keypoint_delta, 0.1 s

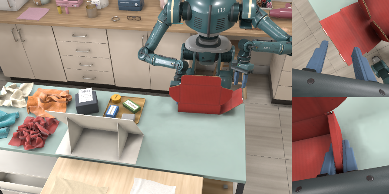R 111 1242 1346, -11 75 -65, -99 0 16, 9. L 431 1120 1337, -10 94 -34, -54 24 81, 44. Base. Camera 1273, -4 66 75, 100 6 0

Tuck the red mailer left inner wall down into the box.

R501505500494500499503500498 L539516506489477441494490492 B500500500
